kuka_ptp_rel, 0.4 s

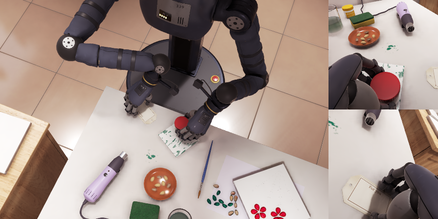R joints 82 11 -98 117 52 -111 132, 422 -3 765, 0 0 -100, 88 -48 0, 43, tips 15 16 124, 21 73 125, 4 75 125, -12 68 122, -28 70 109. L joints 5 26 0 135 44 -88 39, 438 168 787, 0 -51 -86, -100 0 0, 43, tips 15 -17 124, 21 -75 125, 4 -75 125, -12 -69 122, -28 -71 109. Torso joints 536. Camera 975 286 2167, -38 -13 -92, -37 93 2

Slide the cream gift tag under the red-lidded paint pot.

R: PTP_REL {A1 4.58, A2 -0.54, A3 1.09, A4 -0.03, A5 2.45, A6 3.01, A7 -5.43}
R: GRIP(28.4)
L: PTP_REL {A1 3.29, A2 2.38, A3 3.58, A4 -2.00, A5 5.19, A6 -2.19, A7 -0.72}
L: GRIP(28.0)
